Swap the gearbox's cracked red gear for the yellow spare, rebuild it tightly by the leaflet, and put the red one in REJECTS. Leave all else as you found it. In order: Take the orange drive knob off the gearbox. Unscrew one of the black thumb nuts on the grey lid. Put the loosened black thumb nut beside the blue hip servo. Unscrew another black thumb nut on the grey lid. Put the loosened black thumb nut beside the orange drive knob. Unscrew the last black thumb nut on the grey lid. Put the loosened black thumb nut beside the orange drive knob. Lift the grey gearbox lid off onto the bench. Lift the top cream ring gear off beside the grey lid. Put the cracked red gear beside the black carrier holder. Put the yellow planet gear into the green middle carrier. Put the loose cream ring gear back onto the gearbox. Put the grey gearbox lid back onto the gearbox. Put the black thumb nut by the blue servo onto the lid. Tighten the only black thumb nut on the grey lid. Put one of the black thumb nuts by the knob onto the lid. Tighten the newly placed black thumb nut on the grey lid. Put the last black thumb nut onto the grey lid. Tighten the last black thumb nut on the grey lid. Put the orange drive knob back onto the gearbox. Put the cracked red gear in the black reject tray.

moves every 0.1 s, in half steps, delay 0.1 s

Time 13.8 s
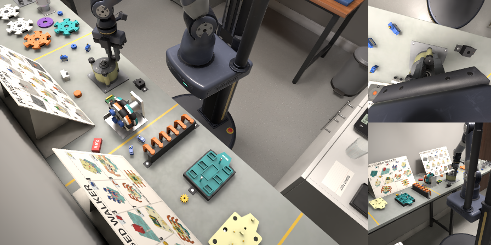C557 R440681441500600500598500481022e496561455

R500498502500398500500
R500498502500396500500
R500498502500396500500
R500498502502398500500
R500498502502396500500
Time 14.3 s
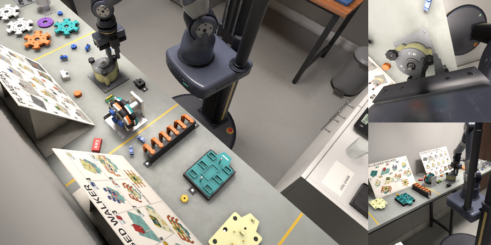C557 R440681441500600500571500571022e496561455

R500498502502398500500
R500498502502398500500
R500498502502396500500
R500498502502394500500
R500498500502396500500
